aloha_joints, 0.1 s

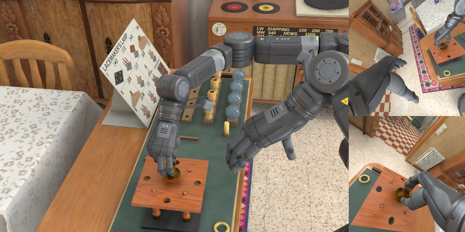R joints 88 18 -85 67 100 -60 -22, 567 15 193, -1 -1 -100, 37 93 -1, 20, tips 14 28 124, 24 63 125, 6 63 125, -10 41 57, -22 41 52. L joints 115 59 -67 117 90 -104 57, 380 246 432, 0 0 -100, -100 0 0, 96, tips 15 12 123, 21 -106 124, 4 -106 125, -13 -107 122, -28 -104 102. Torso joints 368. Base. Camera 545 818 994, 0 -79 -61, -100 4 -6
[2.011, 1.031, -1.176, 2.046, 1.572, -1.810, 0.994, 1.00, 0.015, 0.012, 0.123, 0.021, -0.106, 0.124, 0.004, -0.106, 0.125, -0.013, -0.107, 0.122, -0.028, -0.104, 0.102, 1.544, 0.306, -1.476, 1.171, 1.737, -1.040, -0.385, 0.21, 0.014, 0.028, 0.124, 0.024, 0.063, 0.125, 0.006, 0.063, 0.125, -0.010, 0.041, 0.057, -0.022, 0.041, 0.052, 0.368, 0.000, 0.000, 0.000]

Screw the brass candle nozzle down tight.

[2.012, 1.032, -1.175, 2.045, 1.572, -1.811, 0.992, 1.00, 0.015, 0.012, 0.123, 0.021, -0.106, 0.124, 0.004, -0.106, 0.125, -0.013, -0.107, 0.122, -0.028, -0.104, 0.102, 1.630, 0.346, -1.621, 1.351, 1.486, -0.930, 0.245, 0.05, 0.016, 0.043, 0.120, 0.022, 0.056, 0.123, 0.006, 0.055, 0.122, -0.010, 0.043, 0.056, -0.021, 0.042, 0.051, 0.367, 0.000, 0.000, 0.000]
